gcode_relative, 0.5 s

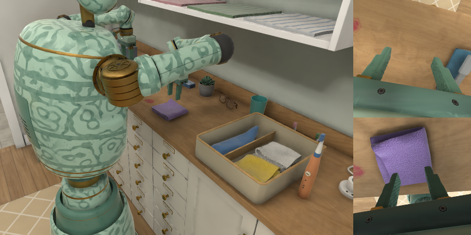R 436 25 99, 0 7 -100, 8 -99 -7, 43. L 401 387 167, 0 -1 -100, 1 100 -1, 70. Base. Camera -200 -855 600, 52 70 -49, 81 -58 3

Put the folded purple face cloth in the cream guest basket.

T1 G91 G1 X0.4 Y-15.4 Z-18.6 A10.6 B0.9 C0.1 S43.1
